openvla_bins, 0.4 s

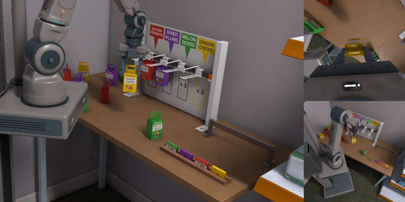R -86 -115 1627, -10 92 38, 99 11 -1, 53. Base. Camera 707, 8 -93 -36

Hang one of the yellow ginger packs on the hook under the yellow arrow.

167 136 119 119 183 149 120 128 128 128
